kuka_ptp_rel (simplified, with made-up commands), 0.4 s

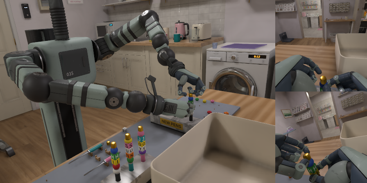R joints 85 17 78 69 2 4 -12, 662 102 108, 4 93 -37, 100 -4 0, 4, tips 14 26 104, 15 47 106, 5 38 52, -8 37 46. L joints 123 27 44 94 24 16 22, 661 106 143, 33 -62 -71, -87 -49 2, 16, tips 14 -19 91, 14 -59 91, 5 -36 62, -8 -34 56. Torso joints 642. Base. Camera 1002 -510 410, -66 68 -32, 74 67 -8

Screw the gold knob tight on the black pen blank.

R: PTP_REL {A1 0.03, A2 -0.03, A3 0.00, A4 0.08, A5 0.04, A6 0.11, A7 0.00}
R: GRIP(0.0)
L: PTP_REL {A1 -0.66, A2 -7.27, A3 3.22, A4 -0.71, A5 16.79, A6 6.17, A7 19.63}
L: GRIP(5.7)
L: SET_thumb({thumb_x 0.1, thumb_y -8.5, thumb_z -3.0})
L: SET_index({index_x 1.1, index_y 8.2, index_z -4.4})
L: SET_middle({middle_x 0.0, middle_y 0.1, middle_z -1.7})
L: SET_ring({ring_x 0.0, ring_y 0.0, ring_z -1.4})
